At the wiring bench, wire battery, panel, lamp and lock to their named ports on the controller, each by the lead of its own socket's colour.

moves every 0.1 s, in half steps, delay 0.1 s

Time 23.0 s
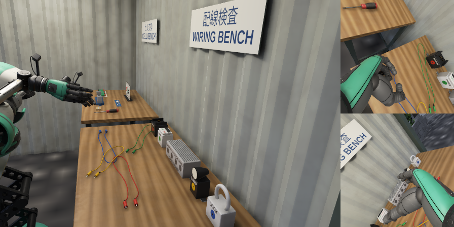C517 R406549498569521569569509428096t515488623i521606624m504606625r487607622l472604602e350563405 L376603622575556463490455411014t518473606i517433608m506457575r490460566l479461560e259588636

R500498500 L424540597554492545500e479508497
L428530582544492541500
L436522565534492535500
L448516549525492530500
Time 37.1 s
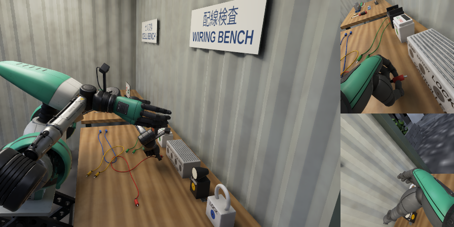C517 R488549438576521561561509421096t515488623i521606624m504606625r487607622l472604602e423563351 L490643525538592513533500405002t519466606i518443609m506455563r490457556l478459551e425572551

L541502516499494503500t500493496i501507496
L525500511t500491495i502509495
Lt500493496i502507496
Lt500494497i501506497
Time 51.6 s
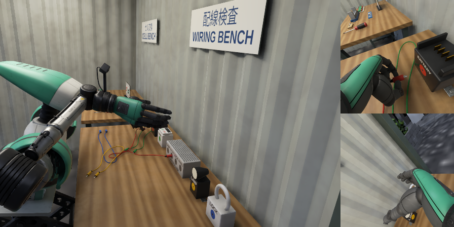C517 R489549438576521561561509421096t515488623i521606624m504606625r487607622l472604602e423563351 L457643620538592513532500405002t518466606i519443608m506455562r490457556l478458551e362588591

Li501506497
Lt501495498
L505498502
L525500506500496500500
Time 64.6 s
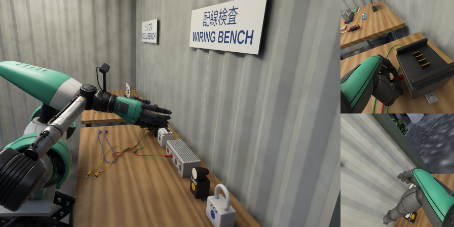C517 R488549438576521561561509421096t515488623i521606624m504606625r487607622l472604602e423563351 L470644624538592512531499405001t517465606i518442609m507456563r490457556l478458551e375586589

L497490499t501502500i500498500
L492478497t501503500i500498499
L484458494t500506501i499494499m500500502r500500501l500501501
L471444489t499508501i499492499m500501506r500502503l500502504
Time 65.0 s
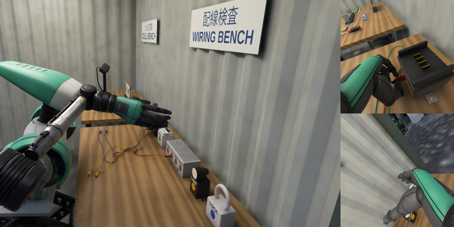C517 R489549438576522561561509421096t515488623i521606624m504606625r487607622l472604602e423563351 L469641623538592512531500405005t518468606i518439609m507456563r490458556l478458551e374585590

L456432485t499505501m500500506r500501506l500501503
L442428481t500502500i500497500m500500506r500501504l501502504
L434426478t500500499m500500505r500500503l501502503
L427430477m500500504r500500502l501501503
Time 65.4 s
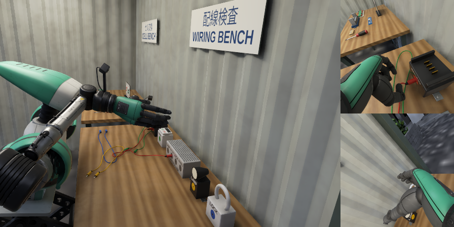C517 R488549438576521561561509421096t515488623i521606624m504606625r487607622l472604602e423563351 L460627620539591512531500405014t517473607i517432608m507456570r490460562l478461556e365585590

L422434475r500500502
L422440475r500500502l500500502
L436454477m500500501r500500502
L456468485r500500502l500500501
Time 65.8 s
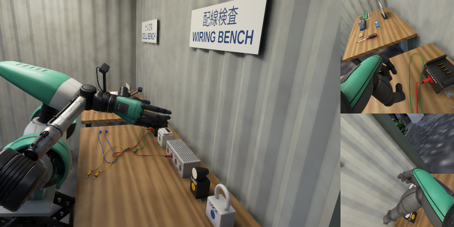C517 R488549438576521561561509421096t515488623i521606624m504606625r487607622l472604602e423563351 L444614615539591512531500405014t517473606i517432608m507456574r490460565l478462559e350590590

L479484492
L492494497
hold
hold
hold
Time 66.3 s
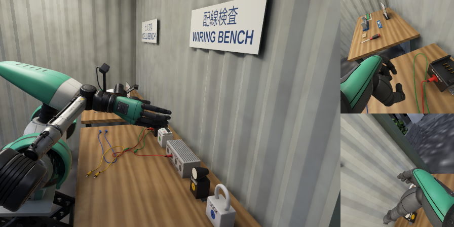C517 R489549438576521561561509421096t515488623i521606624m504606625r487607622l472604602e423563351 L441612614538592512531500405014t517473606i517432608m507456574r490460566l478461559e348591589

B500503500
B500510500
B499521500
B499532500
B499541500
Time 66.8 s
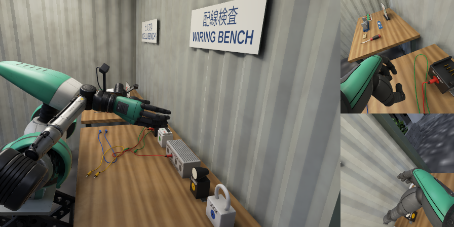C517 R488549440576521561561509421096t515488623i521606624m504606625r487607622l472604602e422563354 L440611616538592512531500405014t517473606i517432608m507456574r490460566l478461559e347591593

B499549500
B499555500
B499558500
L499500503 B499559501
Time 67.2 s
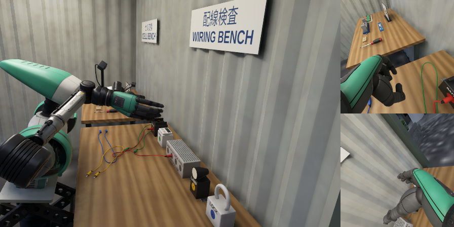C517 R481549459576521561561509421096t515488623i521606624m504606625r487607622l472604602e415563372 L433612634538592512531500405014t517473606i517432608m507456574r490460566l478461559e341591610

B499558501
B499554500
B499548500
B499540500
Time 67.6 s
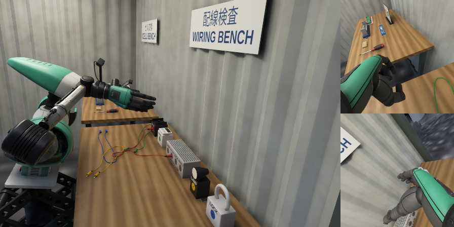C517 R473549482576521561561509421096t515488623i521606624m504606625r487607622l472604602e408563394 L425612657538592512531499405014t517473606i517432608m507456574r490460566l478461559e333591632

B500531500
B500520500
hold
hold
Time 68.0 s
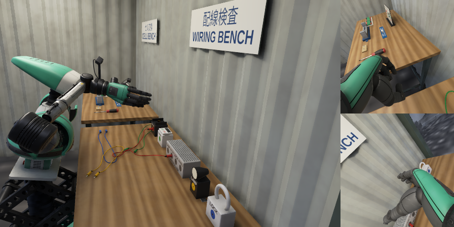C517 R468549494576522561561509421096t515488623i521606624m504606625r487607622l472604602e403563406 L421612670538592512531499405014t517473606i517432608m507456574r490460566l478461559e328591644

hold
hold
hold
hold
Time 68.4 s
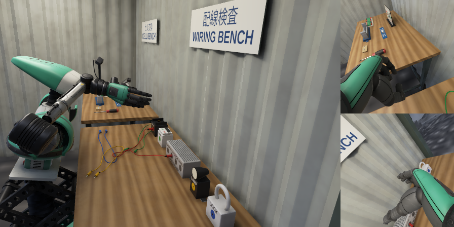C517 R469549493576521561561509421096t515488623i521606624m504606625r487607622l472604602e403563406 L421611669538592512531500405014t517473606i517432608m507456574r490460566l478461559e328591644

L505500482500510500500
L514500458500522500500
L522504434500536500500
L527508421500546500500
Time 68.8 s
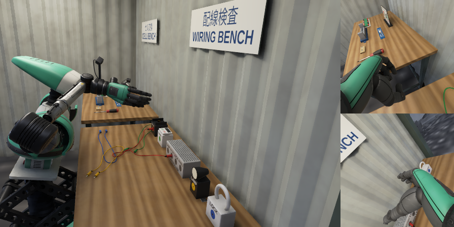C517 R469549494576521561561509421096t515488623i521606624m504606625r487607622l472604602e403563407 L422612666539592509524500403014t517473606i517432608m507456574r490460566l478461559e328591645

L530512409500556500500
L533514401499560498500
L535516395499562498500
L537516395499560498500
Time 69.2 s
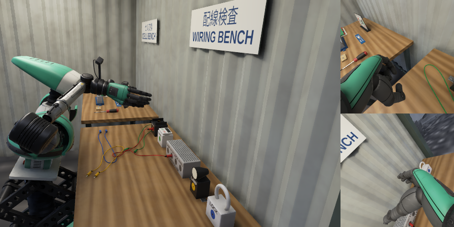C517 R469549494576521561561509421096t515488623i521606624m504606625r487607622l472604602e403563406 L428614648540592495489500401014t517473606i517432608m507456574r490460566l478461559e325593644

L538518396499562498500
L538520396499562498500
L538522396499562498500
L537522395500562500500
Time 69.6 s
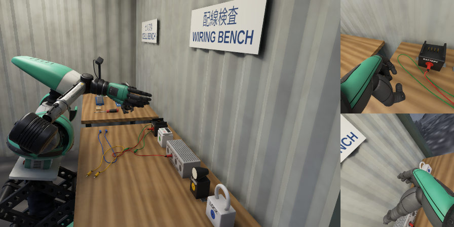C517 R469549494576521561561509421096t515488623i521606624m504606625r487607622l472604602e403563406 L435618626535591479450500414014t517473606i517432608m507456574r490460566l478461559e326592644

L538524396500562500500
Re500500500 L538526396499562498500e543476507
L538528396497562499500
L536526397497562499500
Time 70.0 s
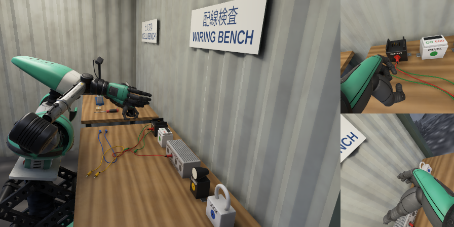C517 R469549494576521561561509421096t515488623i521606624m504606625r487607622l472604602e403563406 L442623605523591467418500442014t517473606i517432608m507456574r490460566l478461559e334589645

L535532395497562499500
L536534397499562498500
L534538398499562498500
L530542400499560498500e593484485
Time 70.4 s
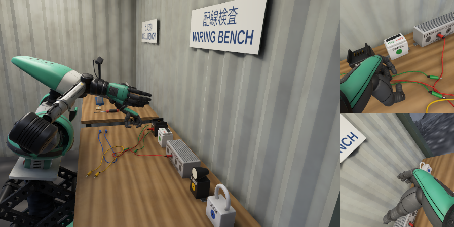C517 R469549494576521561561509421096t515488623i521606624m504606625r487607622l472604602e403563406 L448629584507591459402500481014t517473606i517432608m507456574r490460566l478461559e348584645

L527546410497554499500
L520546424500548500500
L513540448500538500500
L504532467499526498500
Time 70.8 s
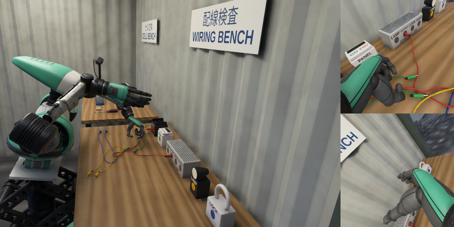C517 R469549494576522561561509421096t515488623i521606624m504606625r487607622l472604602e403563407 L452638566491591459402500519014t517473606i517432608m507456574r490460566l478461559e365583642

L500520485497514499500
hold
L500500500500500500500
hold
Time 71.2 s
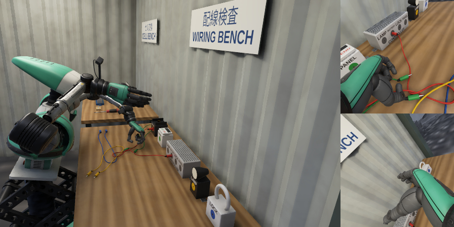C517 R469549494576521561561509421096t515488623i521606624m504606625r487607622l472604602e403563406 L452642561486590460405500532014t517473606i517432608m507456574r490460566l478461559e370585641

hold
L502506495
L506514489500498500500
L508526483500496500500
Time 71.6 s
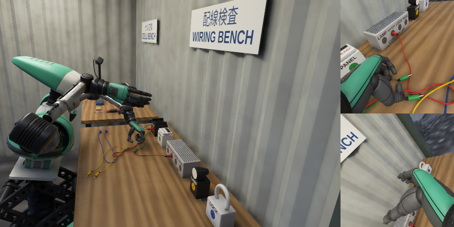C517 R469549494576521561561509421096t515488623i521606624m504606625r487607622l472604602e403563406 L452642561487591460405500531014t517473606i517432608m507456574r490460566l478461559e370585641

L509532481500496500500
L506536484500496500500
L503534488500496500500e516500492
L502528495
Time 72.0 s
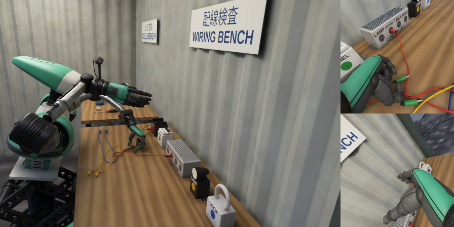C517 R469549494576521561561509421096t515488623i521606624m504606625r487607622l472604602e403563406 L454648558487591459404500529014t517473606i517432608m507456574r490460566l478461559e374586639

L501520497
L500512500500498500500
hold
hold
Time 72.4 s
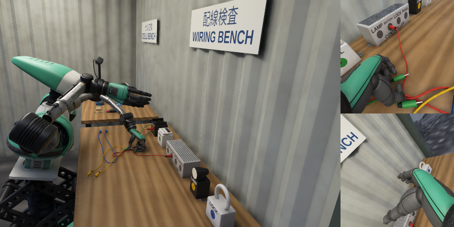C517 R469549494576521561561509421096t515488623i521606624m504606625r487607622l472604602e403563406 L454652557488590459404500528014t518474606i517432608m507456574r490460566l478461559e376586638

hold
L500500500t499495500i500505500
L500498500
Lt500495500i501505500
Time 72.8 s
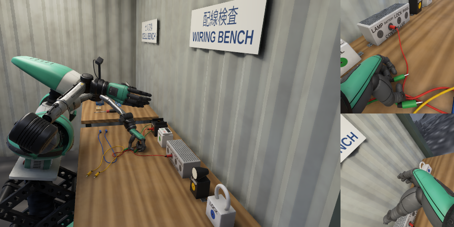C517 R469549494576521561561509421096t515488623i521606624m504606625r487607622l472604602e403563406 L454652557488590459404500527014t518473606i517433608m507456574r490460566l478461559e376586638

Li501505500
Li500505500
L500502500t500498500i500505500
L500504500t500497500i501505500
